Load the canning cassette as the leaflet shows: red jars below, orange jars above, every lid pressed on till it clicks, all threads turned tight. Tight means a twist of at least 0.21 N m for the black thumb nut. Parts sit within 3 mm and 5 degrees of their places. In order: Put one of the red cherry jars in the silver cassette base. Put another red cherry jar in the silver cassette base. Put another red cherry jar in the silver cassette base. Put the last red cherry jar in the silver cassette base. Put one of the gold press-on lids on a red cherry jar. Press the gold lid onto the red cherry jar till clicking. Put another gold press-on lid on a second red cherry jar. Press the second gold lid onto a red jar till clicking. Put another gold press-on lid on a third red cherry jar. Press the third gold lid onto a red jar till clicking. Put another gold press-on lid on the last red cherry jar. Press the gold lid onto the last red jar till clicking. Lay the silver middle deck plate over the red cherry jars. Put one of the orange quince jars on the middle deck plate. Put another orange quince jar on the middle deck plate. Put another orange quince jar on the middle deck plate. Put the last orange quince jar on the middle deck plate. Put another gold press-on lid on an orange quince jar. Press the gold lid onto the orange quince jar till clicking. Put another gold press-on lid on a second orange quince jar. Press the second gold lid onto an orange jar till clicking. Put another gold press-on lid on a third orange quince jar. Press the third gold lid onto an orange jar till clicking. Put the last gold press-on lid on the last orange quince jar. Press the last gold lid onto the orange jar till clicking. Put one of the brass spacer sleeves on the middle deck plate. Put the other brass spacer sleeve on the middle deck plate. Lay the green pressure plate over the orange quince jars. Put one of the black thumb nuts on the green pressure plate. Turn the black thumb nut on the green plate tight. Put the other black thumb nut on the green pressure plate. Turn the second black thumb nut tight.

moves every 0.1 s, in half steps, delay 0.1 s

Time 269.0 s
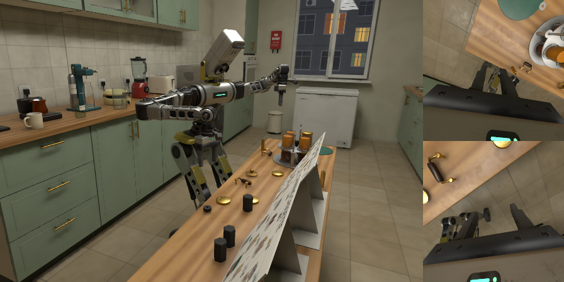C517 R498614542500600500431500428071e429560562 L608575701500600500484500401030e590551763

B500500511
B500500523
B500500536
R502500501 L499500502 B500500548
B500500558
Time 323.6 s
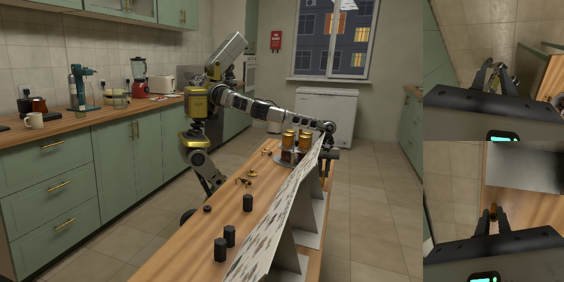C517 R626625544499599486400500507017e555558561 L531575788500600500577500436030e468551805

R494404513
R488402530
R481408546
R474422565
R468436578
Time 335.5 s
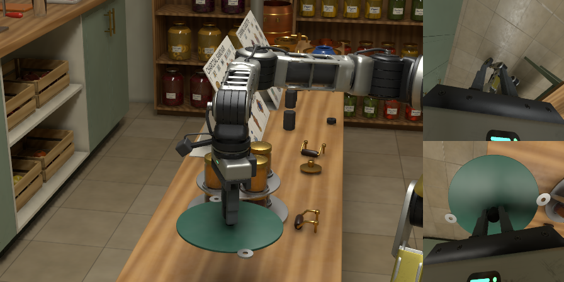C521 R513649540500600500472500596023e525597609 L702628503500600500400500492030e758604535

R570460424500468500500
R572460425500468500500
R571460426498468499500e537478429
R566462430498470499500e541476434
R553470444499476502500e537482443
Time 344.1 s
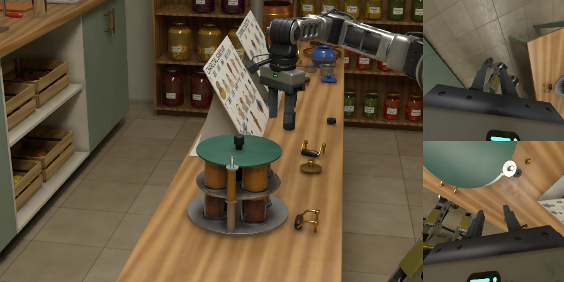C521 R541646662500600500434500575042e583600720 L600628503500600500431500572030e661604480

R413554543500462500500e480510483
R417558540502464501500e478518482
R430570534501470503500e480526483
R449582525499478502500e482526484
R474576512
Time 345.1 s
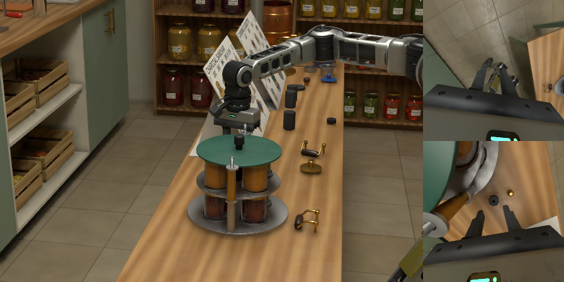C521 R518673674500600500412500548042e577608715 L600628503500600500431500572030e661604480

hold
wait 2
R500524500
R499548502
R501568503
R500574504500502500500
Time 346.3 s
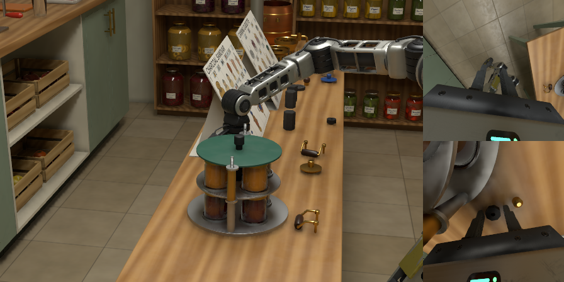C521 R518692675500600500413500548042e576616712 L600628503500600500431500572030e661604480

R500500500500500500460
R500500500500500500460
R500500500500500500471
hold
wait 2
R500474500
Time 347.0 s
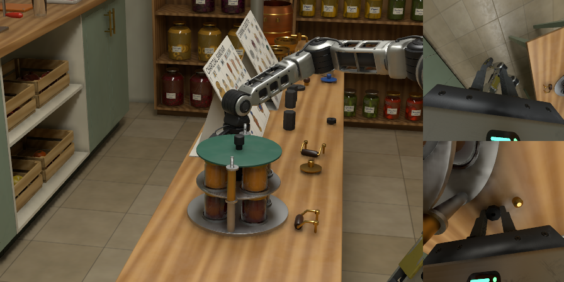C521 R518692675500600500413500548029e576616712 L600628503500600500431500572030e661604480

R500446500e504474509
R500418500e504466509
R500404500e507460511
R500396500
R500394500
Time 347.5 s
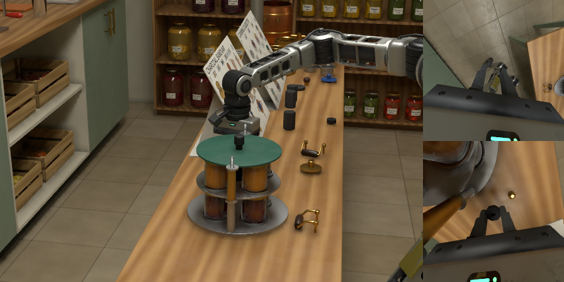C521 R518674675500600500413500548029e578607715 L601628503500600500431500572030e661604480

R499392497
R500394496501498498500
R499396486500494500500
R500398474500488500500
R501406456500480500500e478458470
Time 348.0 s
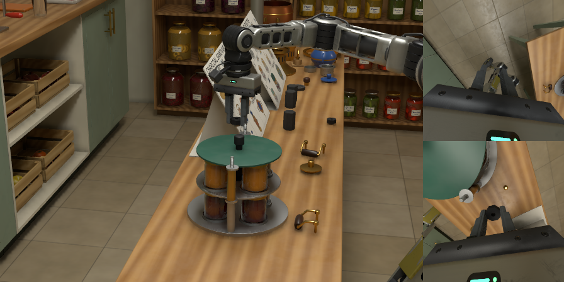C521 R518645673500600500411500546029e576599713 L600628503500600500431500572030e661604480

R499414441500474500500
R499426429500468500500
R499438422500464500500
R499452417500462500500
R499464417500462500500
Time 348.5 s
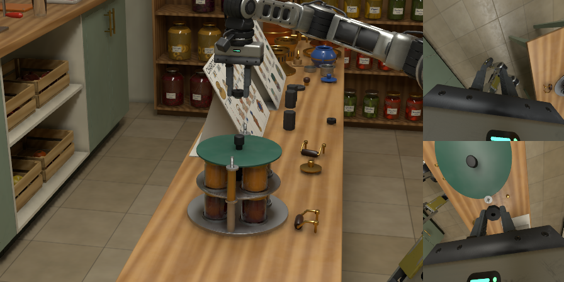C521 R518625655500600500402500520029e568590700 L600628503500600500431500572030e661604480

R501480418500464500500
R500494420500464500500e478486444
R500508420500462500500
R499516417500462500500
R499526417500464500500
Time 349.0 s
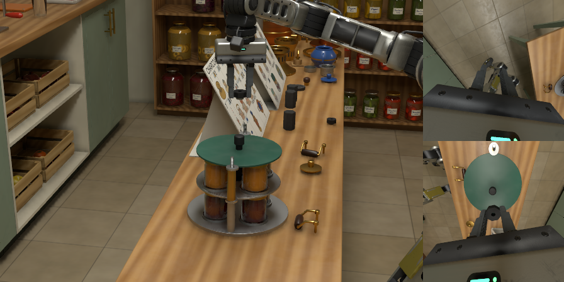C521 R518622633500600500401500485029e562587685 L600628503500600500431500572030e661604480

R498532419499464502500
R500540420499464502500
R501546418500464500500e488514439
R500550420500464500500
R499548425499464502500
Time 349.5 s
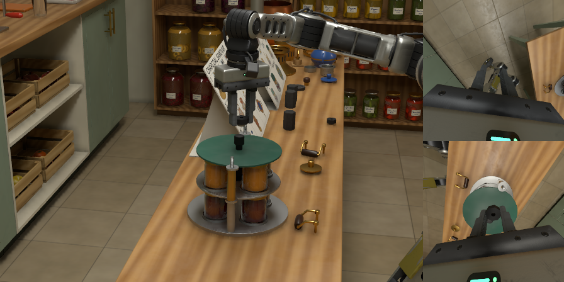C521 R518632612500600501412501453029e557591668 L600628503500600500431500572030e661604480

R500542439499472502500
R499532455498480499500
R499518478500490500500
R500506493
hold
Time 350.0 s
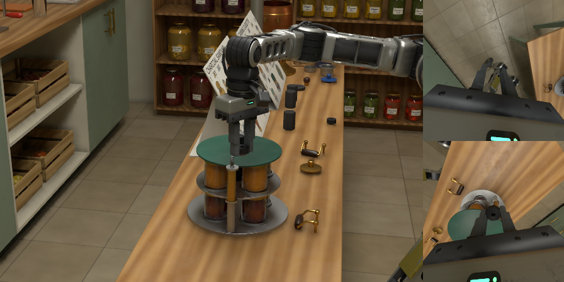C521 R518641600500600501423501437029e557595659 L600628503500600500431500572030e661604480

hold
hold
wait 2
R488502516
R478506529498500499500
R476508532
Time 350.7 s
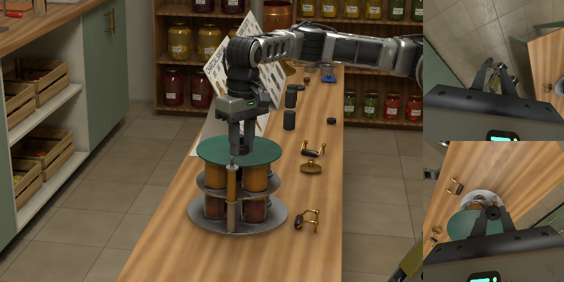C521 R516641602500600501422500437029e557596661 L601628503500600500431500572030e661604480

R480510525
R488512516
R496516507
R500516500
R501514498
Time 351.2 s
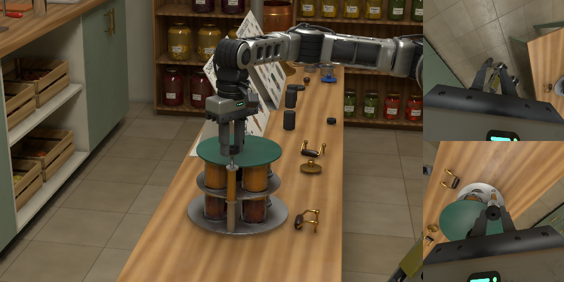C521 R513644606500600500422500437029e556598663 L600628503500600500431500572030e661604480

R500508500
R500504500
hold
hold
hold
R500508500
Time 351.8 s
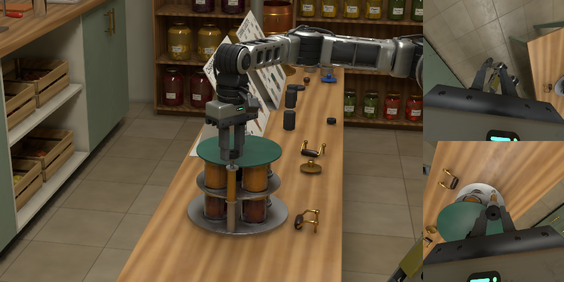C521 R513646606500600500422500437029e556598663 L600628503500600500431500572030e661604480

R500516500
R500520500
R500516500e501500503
R500510500
R500506500
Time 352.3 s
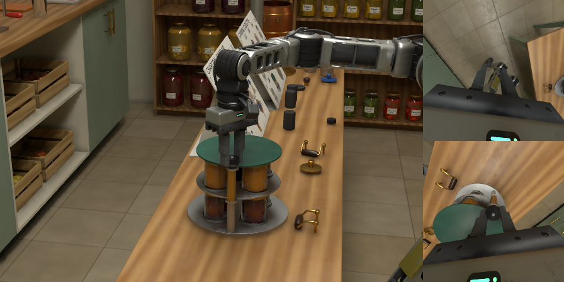C521 R513649606500600500423500437029e556599663 L601628503500600500431500572030e661604480

hold
hold
R500506500500536500500
R500506500500574500500
R500506500500596500500
R500506500500604500500e498500499
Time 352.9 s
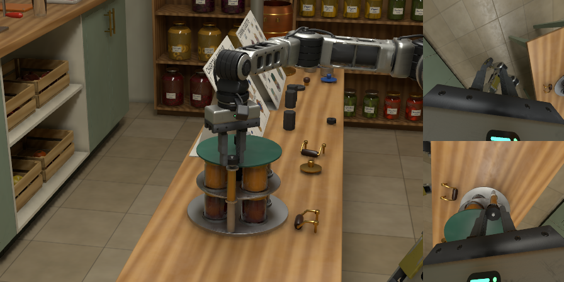C521 R513649606500600500403500475029e556600663 L601628503500600500431500572030e661604480

R498506499500608500500
R498506499500608500500
R497506501500608500500e500494500
R497506501500608500500
R497506501500608500500
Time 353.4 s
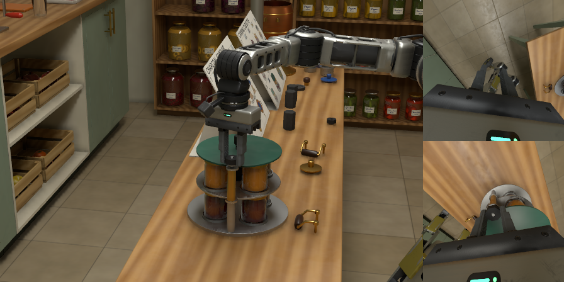C521 R513649606500600500425500567029e556598664 L601628503500600500431500572030e661604480

R496506500500608500500
R496506500500608500500
R494506501500608500500e499494497
R494506501500608500500
R494506501500608500500
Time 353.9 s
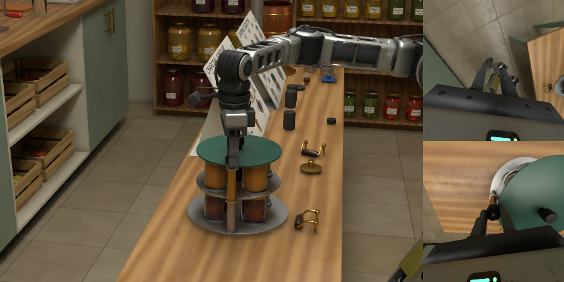C521 R513649606500600500513500599029e556598663 L601628503500600500431500572030e661604480

R496506502500608500500
R495506504500608500500e501498503
R495506504500608500500
R495504504500608500500
R495504504500608500500e500498500
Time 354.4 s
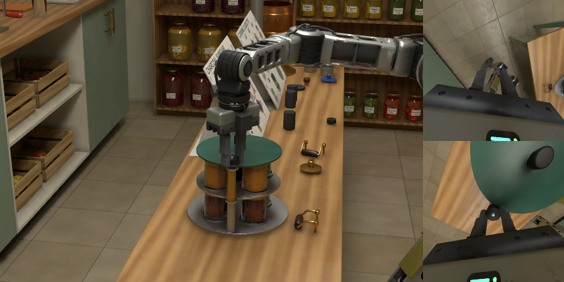C521 R513649605500600500589500545029e556597663 L601628503500600500431500572030e661604480

R497504505500606500500
R497504505500600500500
R497504505500588500500e501498503
R497504505500554500500
R499504506500522500500
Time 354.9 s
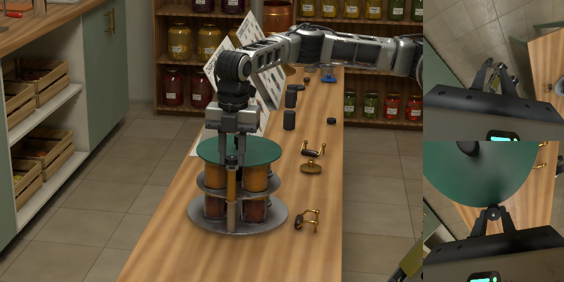C521 R513650605500600500595500469029e556597663 L601628503500600500431500572030e661604480

hold
hold
R500504504500500500512
hold
R499502502
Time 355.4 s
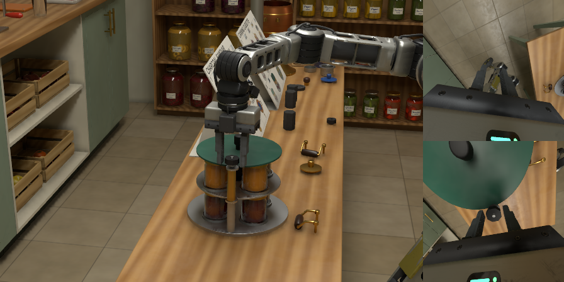C521 R513650606500600500594500467041e556597663 L600628503500600500431500572030e661604480

hold
R500500500500494500500
R500500500500462500500
R500500500500426500500
R500500500500404500500e500500500
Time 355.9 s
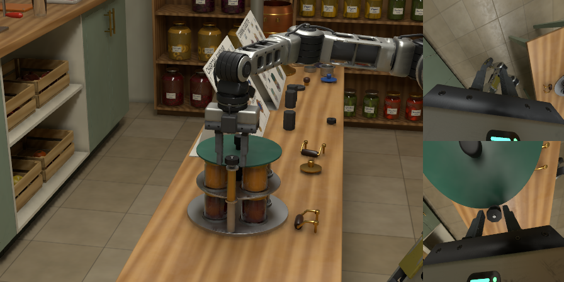C521 R513650606500600500600500494041e556597663 L600628503500600500431500572030e661604480

R500500500500396500500
R500500500500392500500
R500500500500390500500e501502503
R500500500500390500500
R500500500500392500500
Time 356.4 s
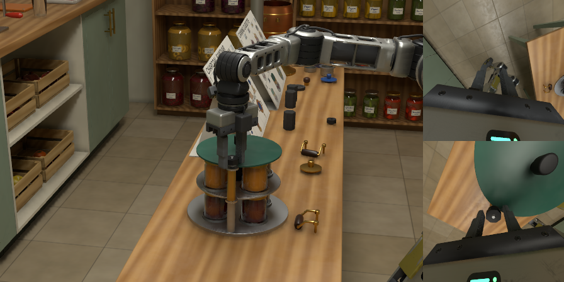C521 R513650606500600500560500580041e556598664 L600628503500600500431500572030e661604480

R500500500500392500500
R500500500500390500500e500498500
R500500500500390500500
R500500500500390500500
R500502500500392500500
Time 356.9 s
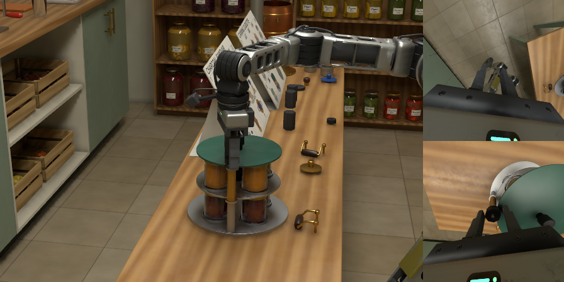C521 R513650606500600500465500594041e556599664 L600628503500600500431500572030e661604480

R500500500500392500500e499500497
R500500500500390500500
R500500500500390500500
R500500500500392500500e499500497
R500500500500392500500
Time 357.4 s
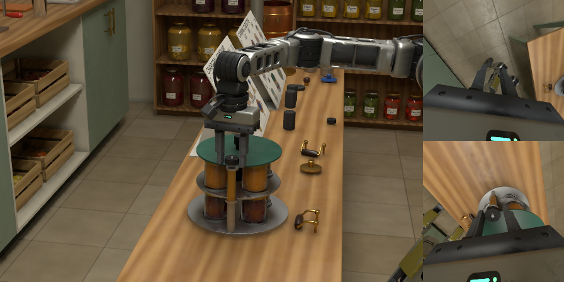C521 R513650606501600500402501521041e556600663 L600628503500600500431500572030e661604480

R500498500499390502500
R500500500500390500500
R500500500500392500500e502496501
R500502500500392500500
R500500500499390502500
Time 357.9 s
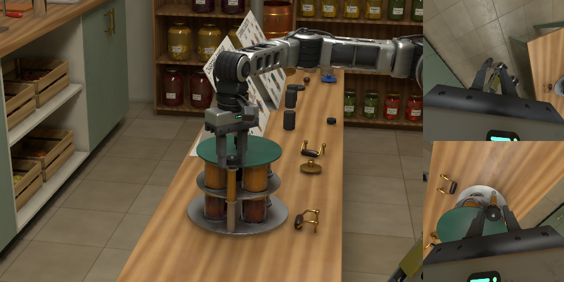C521 R513650606501600500430500429041e556600663 L600628503500600500431500572030e661604480

R500500500499390502500
R498500499500390500500e501498498
R500500500500392500500
R500500500500400500500
R500500500500412500500
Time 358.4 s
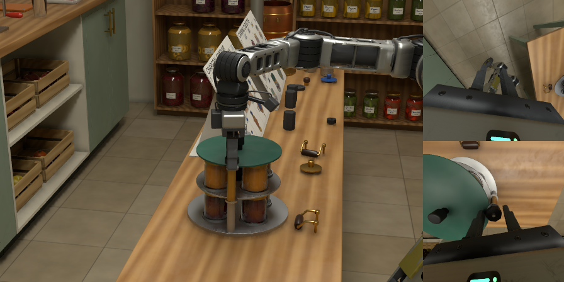C521 R513650606500600500520500402041e556600663 L600628503500600500431500572030e661604480

R500500500500446500500
R500500500500480500500
hold
hold
R500500500500500500460
hold
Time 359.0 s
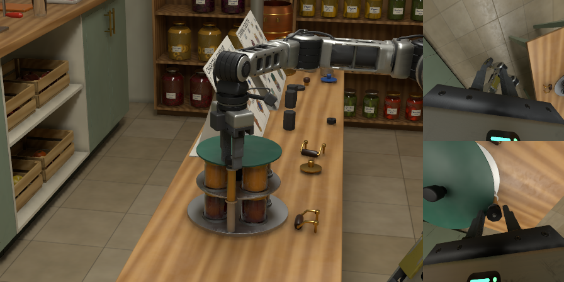C521 R512650606500600500543500410041e556601663 L600628503500600500431500572030e661604480

hold
hold
R499500502502508501500
R499500502502540501500
R499500502500574500500e500492500
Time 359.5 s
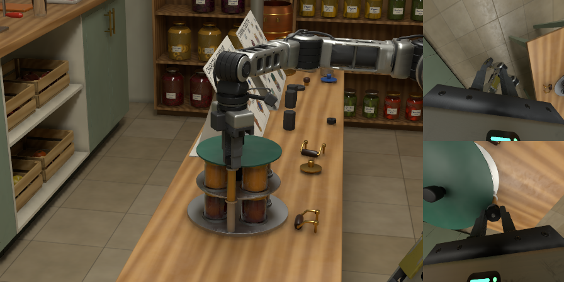C521 R513650606500600500539500408029e556601663 L600628503500600500431500572030e661604480

R498500503502596501500
R499500502502606501500
R499500502500610500500
R499500502500610500500e498498499
R499500502502608501500
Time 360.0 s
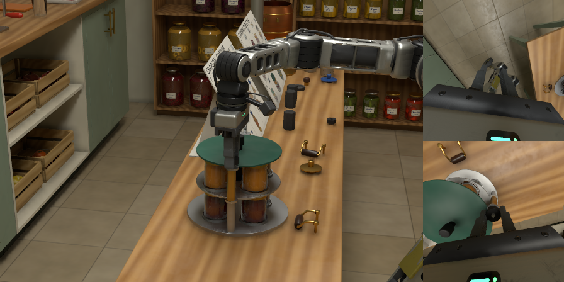C521 R513650606500600500451500413029e556600663 L600628503500600500431500572030e661604480

R499500502500608500500
R499500502501610498500e501494498
R499500502501610498500
R499500502501610498500
R499500502501610498500
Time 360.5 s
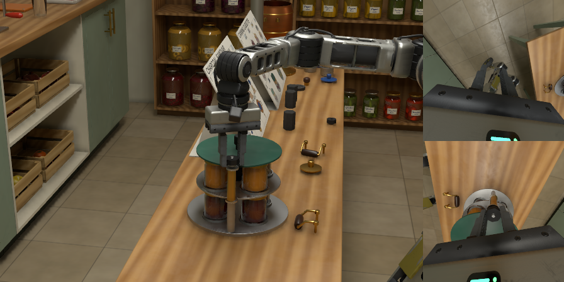C521 R513650606500600500400500495029e556600664 L601628503500600500431500572030e661604480

R497500501501610498500e503496499
R497500501501610498500
R497500501500610500500
R497500501500608500500e502494501
R497500501500608500500
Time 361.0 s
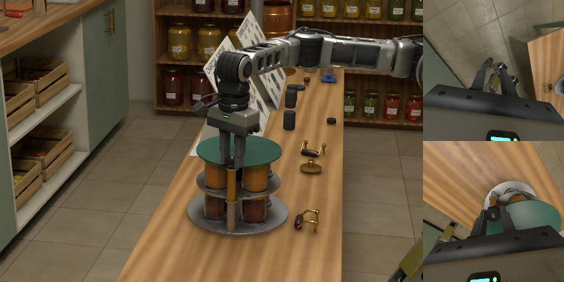C521 R513650606500600500442500582029e556599663 L601628503500600500431500572030e661604480

R496498502500610500500
R496498502500610500500e502494501
R496498502500610500500
R496498502500610500500
R496498502500610500500
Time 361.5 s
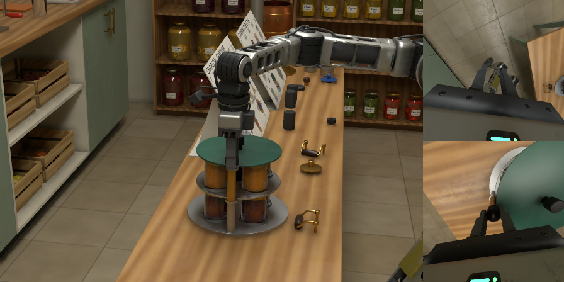C521 R513650606500600500537500593029e556598663 L601628503500600500431500572030e661604480

R496498502500610500500e502494501
R496498502500610500500
R498498503500610500500
R498498503500608500500e502492504
R498498503500602500500
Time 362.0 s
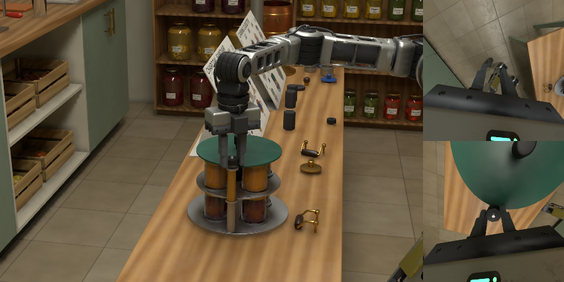C521 R513650606500600500598500518029e556597663 L600628503500600500431500572030e661604480

R498498503500590500500
R498498503500554500500
R498498503500520500500
hold
hold
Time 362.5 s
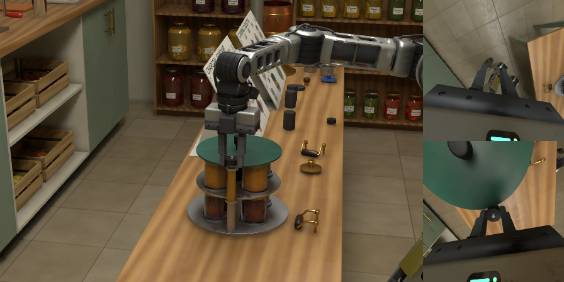C521 R513650606500600500594500466029e556597663 L600628503500600500431500572030e661604480

R498498503500500500512
hold
hold
hold
R501500498500492500500
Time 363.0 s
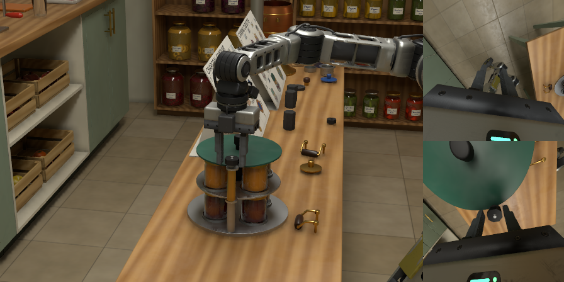C521 R512650606500600500594500466041e556597663 L600628503500600500431500572030e661604480

R501500498500460500500
R500500500500426500500
R500500500500404500500e500500500
R500500500500396500500
R500500500500392500500
